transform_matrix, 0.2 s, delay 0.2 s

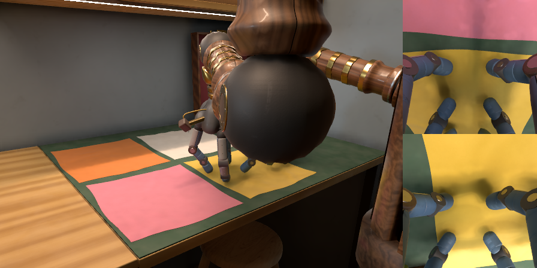R 430 -97 23, -3 16 -99, 57 81 12, 66, tips 0 -44 178, 43 0 178, 0 42 179, -44 0 179. L 407 57 24, 3 -16 -99, 57 81 -11, 67, tips 0 43 179, 44 -1 179, 0 -43 178, -43 0 179. Base. Camera -223 471 324, 85 -46 -28, -47 -88 3
right matrix: -0.818 0.574 -0.028 0.430 0.563 0.810 0.161 -0.097 0.115 0.115 -0.987 0.023; gripper: 0.066; thumb: 0.000 -0.044 0.178; index: 0.043 0.000 0.178; middle: 0.000 0.042 0.179; ring: -0.044 0.000 0.179
left matrix: -0.820 0.571 0.034 0.407 0.560 0.813 -0.161 0.057 -0.119 -0.113 -0.986 0.024; gripper: 0.067; thumb: 0.000 0.043 0.179; index: 0.044 -0.001 0.179; middle: 0.000 -0.043 0.178; ring: -0.043 0.000 0.179
base: 0.000 0.000 0.000

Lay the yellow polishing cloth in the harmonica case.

right matrix: -0.819 0.573 -0.027 0.431 0.562 0.810 0.169 -0.098 0.118 0.123 -0.985 0.020; gripper: 0.023; thumb: 0.000 -0.030 0.175; index: 0.026 0.000 0.172; middle: 0.000 0.025 0.172; ring: -0.026 0.000 0.173
left matrix: -0.820 0.572 0.032 0.407 0.560 0.811 -0.169 0.059 -0.123 -0.121 -0.985 0.021; gripper: 0.023; thumb: 0.000 0.025 0.172; index: 0.019 0.000 0.169; middle: 0.000 -0.018 0.169; ring: -0.018 0.000 0.169
